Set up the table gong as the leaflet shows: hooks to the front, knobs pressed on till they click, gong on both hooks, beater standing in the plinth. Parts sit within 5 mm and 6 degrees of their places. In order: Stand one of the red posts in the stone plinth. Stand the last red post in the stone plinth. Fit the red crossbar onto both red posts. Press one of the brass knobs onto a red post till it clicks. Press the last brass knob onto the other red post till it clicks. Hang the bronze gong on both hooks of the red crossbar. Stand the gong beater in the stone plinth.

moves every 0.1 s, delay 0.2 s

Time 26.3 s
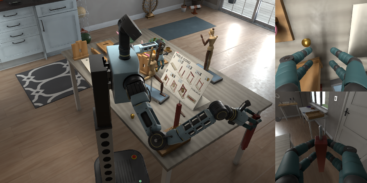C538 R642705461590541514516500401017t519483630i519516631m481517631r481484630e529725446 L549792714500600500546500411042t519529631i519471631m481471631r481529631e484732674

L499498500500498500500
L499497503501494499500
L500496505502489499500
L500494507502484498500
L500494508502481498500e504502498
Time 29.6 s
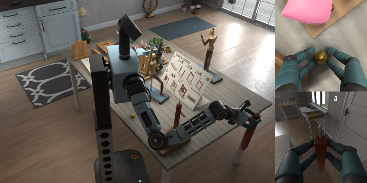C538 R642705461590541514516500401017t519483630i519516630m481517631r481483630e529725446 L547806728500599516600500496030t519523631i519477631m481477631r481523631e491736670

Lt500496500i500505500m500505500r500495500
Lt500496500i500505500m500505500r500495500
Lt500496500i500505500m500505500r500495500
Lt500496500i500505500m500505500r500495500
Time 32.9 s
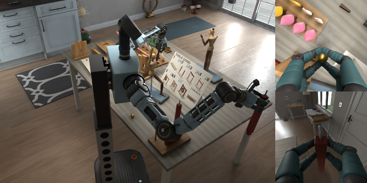C538 R641675460588541523525500403017t519483630i519516630m481517631r481483630e538707444 L554758733506599515592500462000t519508629i519495630m481496629r481508630e492719679

L502482503500505500500
hold
hold
hold
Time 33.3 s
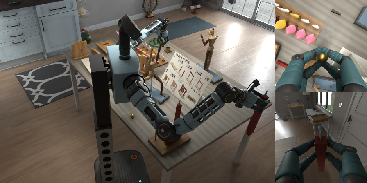C538 R641675460588541523525500403017t519483630i519516630m481517631r481483630e538707444 L557746736507599514587500451000t519508629i519495630m481496629r481508630e497711679

hold
hold
hold
R498500499 L498499499
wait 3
B499501502
B497506508
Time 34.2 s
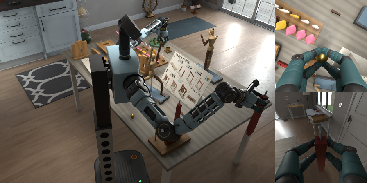C538 R641675460588541523525500403017t519483630i519516630m481517631r481483630e538707444 L557745736508599514587500450000t519508629i519495630m481496629r481508630e497711679

L498499499 B493512518
B490519527
B486525536
B482531545
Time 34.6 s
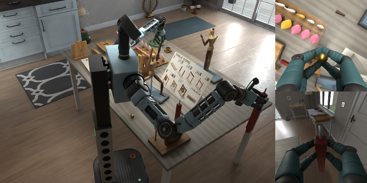C538 R642676468587541526529500404017t519483630i519516630m481517631r481483630e539707448 L548745741507599514589501454000t519508629i519495630m481496629r481508630e492711682

B479536553
B477540559
R497499499 B474543565
B471547570
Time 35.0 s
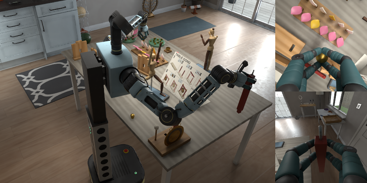C538 R641675506583541538542500409017t519483630i519516630m481517631r481483630e542707468 L509745762505599515594500467000t519508629i519495630m481496629r481508630e464711695

B469550574
B468552578
B467553580
B466554581
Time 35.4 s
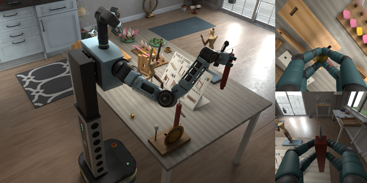C538 R629676560572541555561500421017t519483630i519516630m481517631r481483630e541707501 L446745782502599515599500488000t519508629i519495630m481496629r481508630e418711706

B467554580
B467553579
B468551577
B470549574
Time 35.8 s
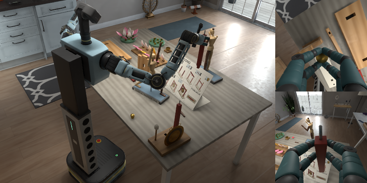C538 R602675618557541571578499438017t519483630i519516630m481516631r481483630e532707538 L370746788498599515599500512000t519508629i519495630m481496629r481508630e362711708

B472546569
B474542563
B477538557
B481533550
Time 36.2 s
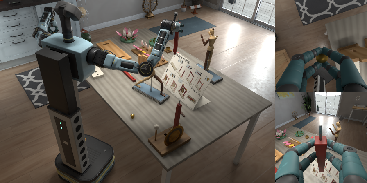C538 R567675662540541582590499456017t519483630i519516630m481516631r481483630e515707570 L303746777495599514594500534000t519508629i519495630m481496629r481508630e312711697

B484528542
B487523533
B491517524
B494511515
